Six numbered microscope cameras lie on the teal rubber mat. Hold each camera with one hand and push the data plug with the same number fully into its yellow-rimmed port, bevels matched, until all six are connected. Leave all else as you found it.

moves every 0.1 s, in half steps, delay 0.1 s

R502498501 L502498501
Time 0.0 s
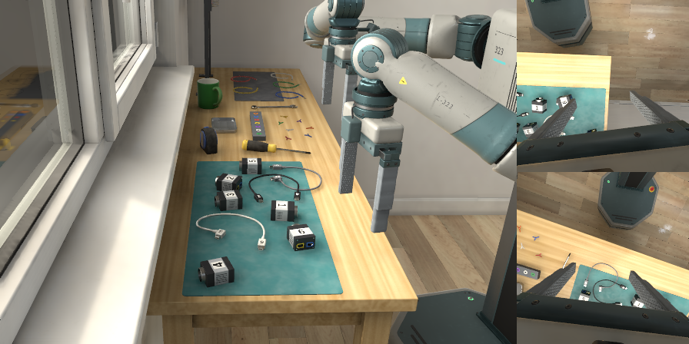C525 R551608579500600500525500403128e548569658 L546610453500600500525500403128e617577420

R502494501 L502494501
R502482501e499488497 L502482501e496486503
R502466501e500470500 L502466501e496470503
R502448501e499454497 L501446503e496452503
R504436502e499442497 L503434504e494442503
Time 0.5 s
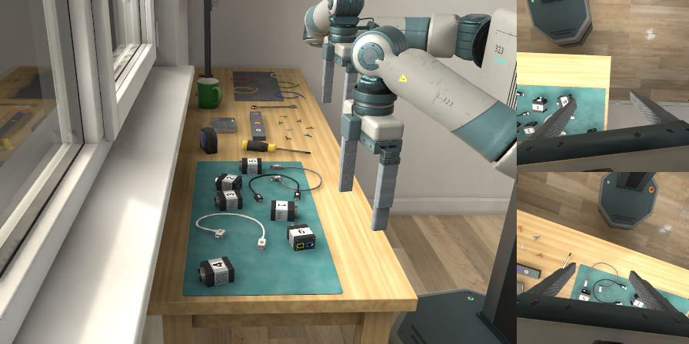C525 R551606579500600500525500403128e548568658 L546609453500600500525500403128e617576420

R504438502e499446497 L504436502e494444503
R502442501e499450497 L504442502e495450504
R502442501e499448497 L502444501e495448504
R502440501e499444497 L502440501e496442503
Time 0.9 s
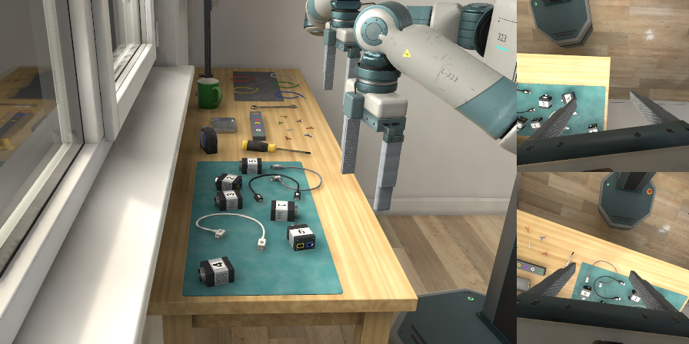C525 R552597579500600500525500403128e548559658 L546600453500600500525500403128e616567420

R502442501e500444500 L502440501e496444503
R504444502e500448500 L504442502e496446503
R502444501e500448500 L502444501e496446503
R502446501e500450500 L502446501e496446503
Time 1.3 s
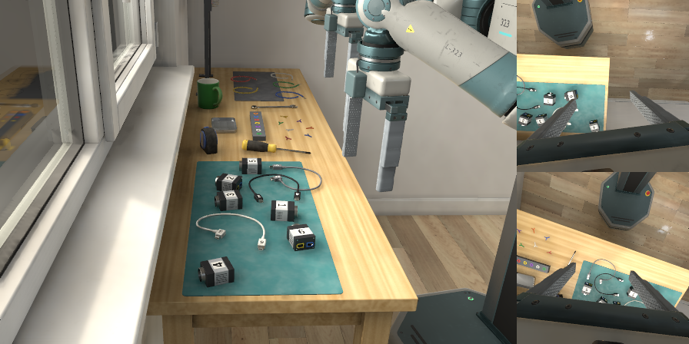C525 R551588579500600500525500403128e548551658 L546591453500600500525500403128e616559420

R502446501e500448500 L502446501e496446503
R502450501e500452500 L502450501e498450504
R504462502e500460500 L504462502e499458502
hold
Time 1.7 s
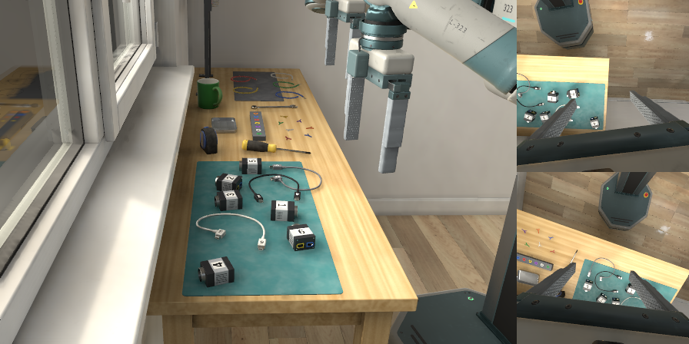C525 R551580579500600500525500403128e548542658 L546583453500600500525500403128e616551420

hold
hold
hold
hold
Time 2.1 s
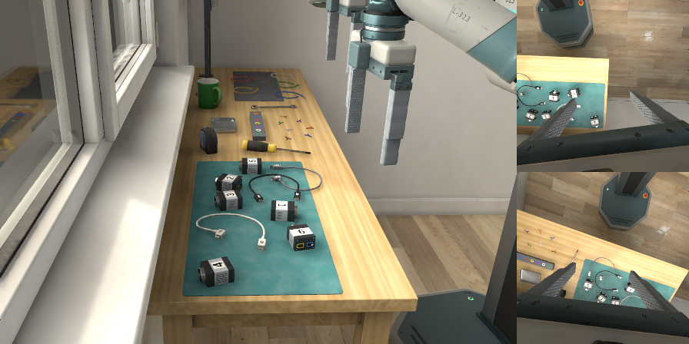C525 R552578579500600500525500403128e548539658 L547581453500600500525500403128e617547420

B505501497
B513504493
B524508487
L494502499 B533511481
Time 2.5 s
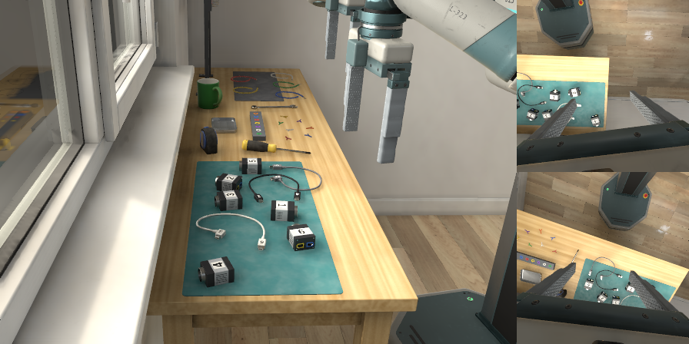C525 R551577579500600500524500403128e547539658 L545580454500600500524500403128e614547420

B542512476
B548514474
B551515472
B552515470
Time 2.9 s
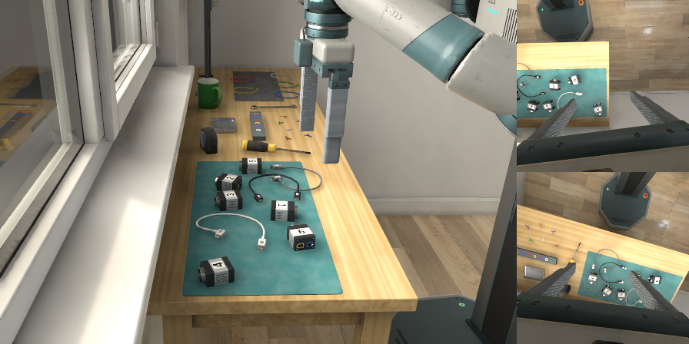C525 R536578578500600500518500402128e539539658 L522581454500600500518500402128e590547416

B551515471
B548514473
B542512476
B534510481
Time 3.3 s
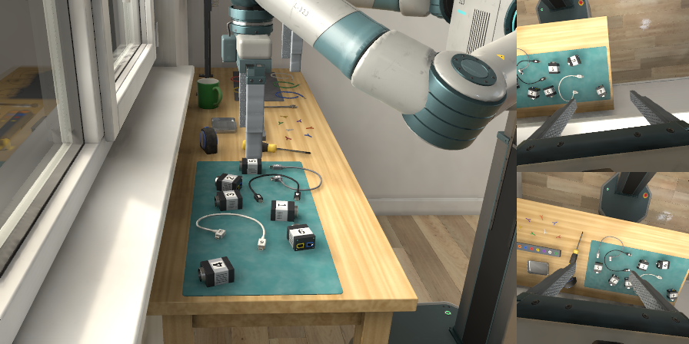C525 R519578579500600500510500400128e528539659 L495581456500600500510500400128e560547413

B524508486
B514505492
hold
hold
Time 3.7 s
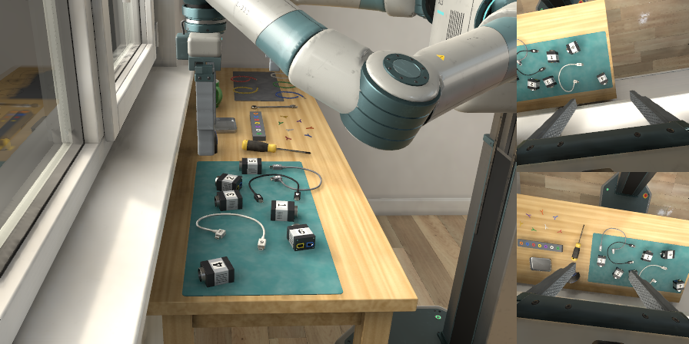C525 R509578581501600500505500400128e522539659 L480581458501600500505500400128e543547412

hold
hold
hold
hold
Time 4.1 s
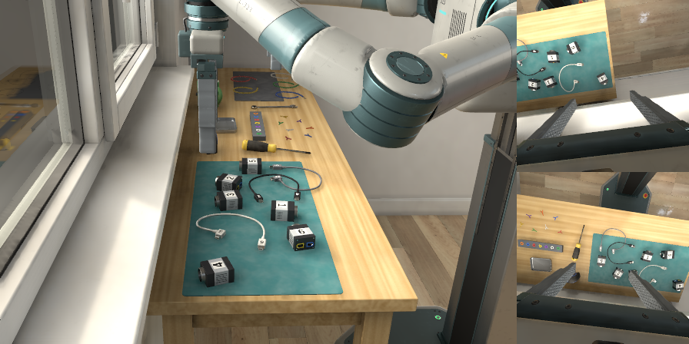C525 R510578581500600500505500400128e522539659 L481580459500600500505500400128e543547412

hold
hold
hold
hold
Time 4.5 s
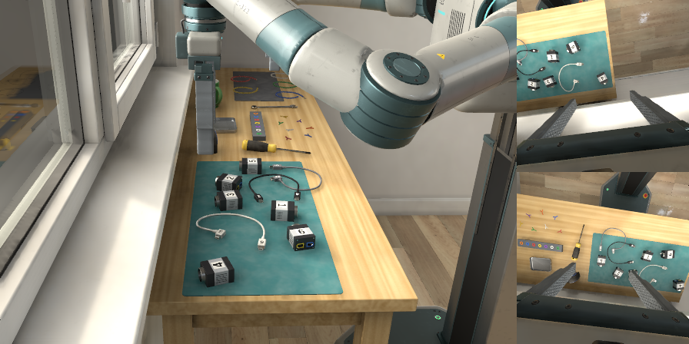C525 R510578581500600500505500400128e522539659 L480580459500600500506500400128e543547412

hold
R500510491496512500500e501496503 L513512509496510498500e500496500
R499524477493526501500e503486506 L527530521492522498500e502490496
R495550454484554501500e506484510 L553562541483544493500e504476493
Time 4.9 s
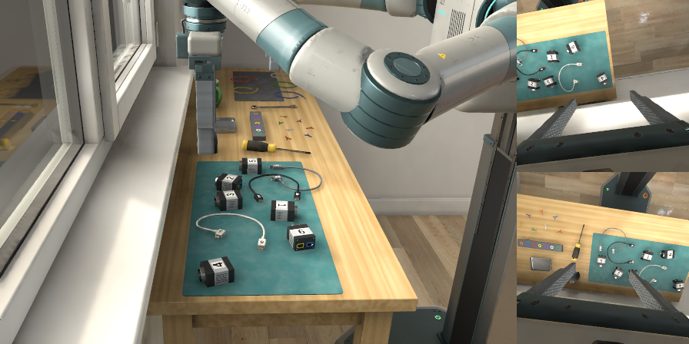C525 R510578580500600500505500400128e522539659 L480581459500600500505500400128e543547412

R491574432476578499476e504510505 L576592558477564488483e496462498
R487594417470600493500e501544498 L593614572474578482500e485452510
R484606406464612488460 L603626579474586477483e468448531
R483612399462616482476 L607632581474590473500e452456554
